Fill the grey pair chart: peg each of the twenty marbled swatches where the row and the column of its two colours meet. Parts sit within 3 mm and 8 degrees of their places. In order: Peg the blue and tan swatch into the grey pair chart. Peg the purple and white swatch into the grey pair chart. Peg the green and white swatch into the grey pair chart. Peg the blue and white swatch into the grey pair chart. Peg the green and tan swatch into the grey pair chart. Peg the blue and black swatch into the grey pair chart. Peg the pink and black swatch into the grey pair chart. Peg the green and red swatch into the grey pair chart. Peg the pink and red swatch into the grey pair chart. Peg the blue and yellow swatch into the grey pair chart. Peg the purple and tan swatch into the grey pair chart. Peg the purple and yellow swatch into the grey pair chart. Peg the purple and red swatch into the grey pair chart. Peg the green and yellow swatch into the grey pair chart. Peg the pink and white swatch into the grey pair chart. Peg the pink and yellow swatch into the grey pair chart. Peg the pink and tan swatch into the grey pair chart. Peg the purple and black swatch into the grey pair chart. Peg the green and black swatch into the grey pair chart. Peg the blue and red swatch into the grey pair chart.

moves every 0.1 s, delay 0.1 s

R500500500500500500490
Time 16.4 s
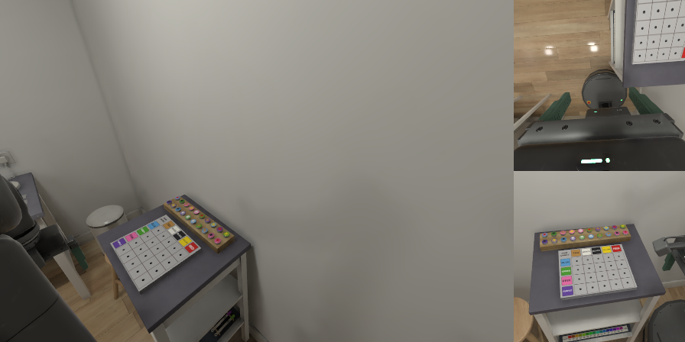C530 R383612324500600500567500574110e447512272

R502501504
R505502511500500500468
R508503521
R512505532500500500460
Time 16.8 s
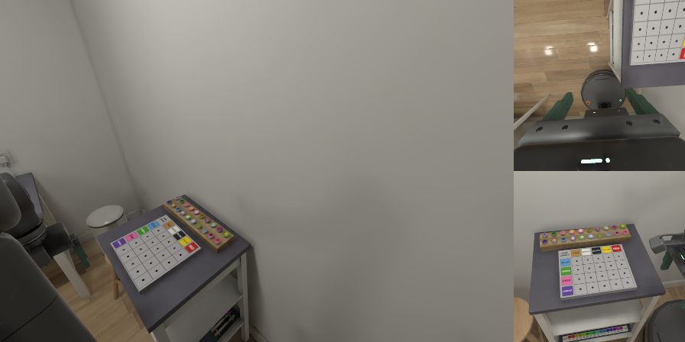C530 R385612328500600500567500574090e447512272

R514507539500500500474
R515508541500499500475
R516508541
R516507541
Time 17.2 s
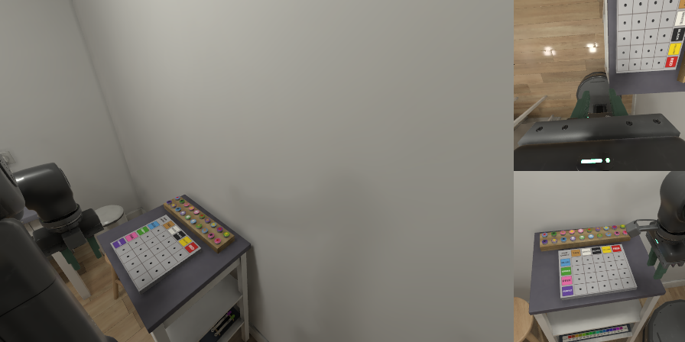C530 R390615344500600499566501575035e442513279

R516507541
R515507540
R512506533
R509504523
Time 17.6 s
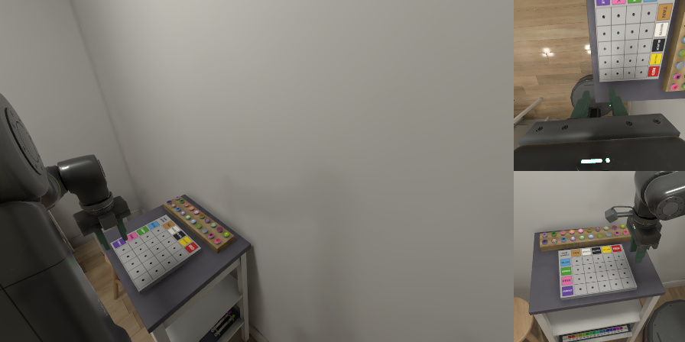C530 R397619361500600499566501575035e436516289

R505502512
R502500504
hold
hold
hold
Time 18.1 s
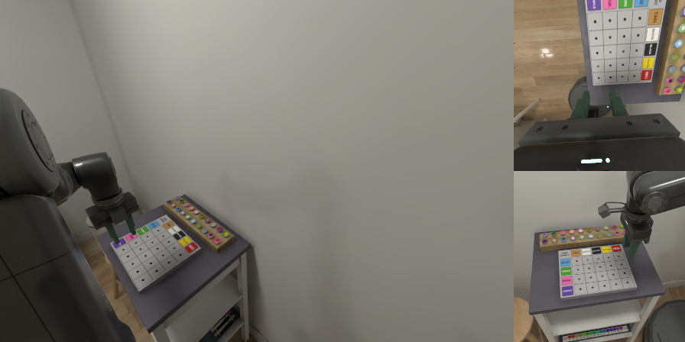C530 R399619366500600500566500575035e435517293

hold
hold
R501499498
hold
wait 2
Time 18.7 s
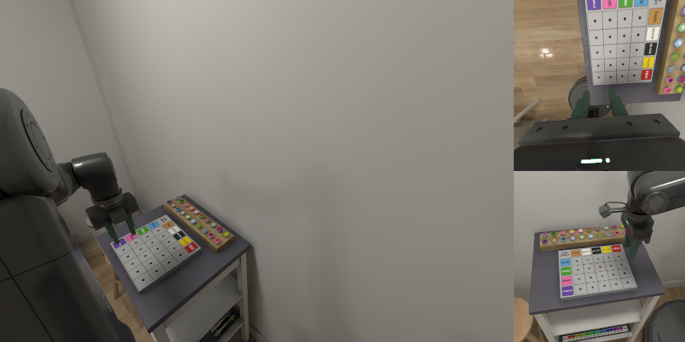C530 R399619366500600500566500575035e435517293

R505504505
R512509512
R520515521
R526520527
R530523531
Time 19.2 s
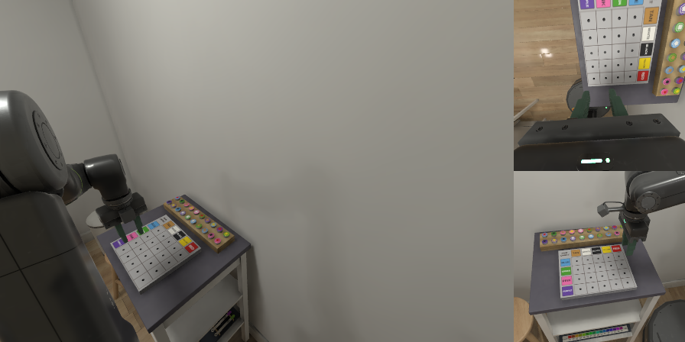C530 R404623371500600500566500575035e435518297

R531524532
R531524532
R532525532
R532524533
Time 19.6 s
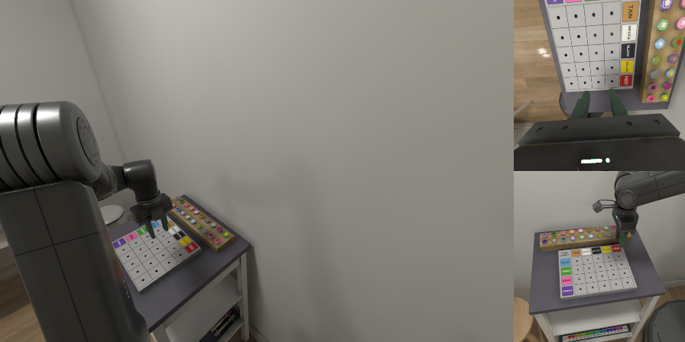C530 R417634385500600499566501575035e434523310

R531524532
R531524532
R531524532
R530523531
